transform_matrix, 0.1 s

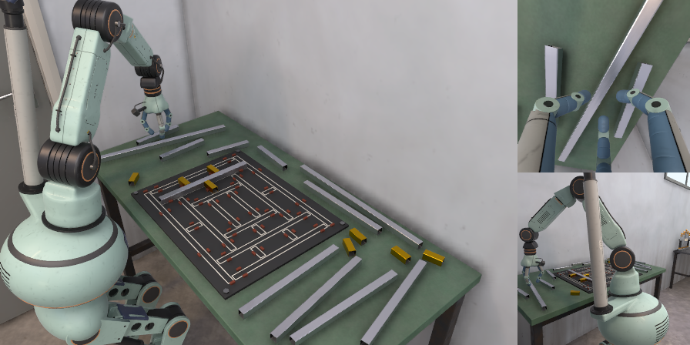R 343 290 52, 0 1 -100, 23 97 1, 44, tips 0 -30 147, 26 15 147, -26 15 147. Base. Camera -239 -1112 844, 49 67 -56, 79 -61 -3
matrix: -0.974 0.225 0.005 0.343 0.225 0.974 0.008 0.290 -0.003 0.008 -1.000 0.052; gripper: 0.044; thumb: 0.000 -0.030 0.147; index: 0.026 0.015 0.147; middle: -0.026 0.015 0.147
base: 0.000 0.000 0.000

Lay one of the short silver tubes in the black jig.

matrix: -0.998 0.070 0.003 0.351 0.070 0.997 0.008 0.323 -0.002 0.008 -1.000 0.049
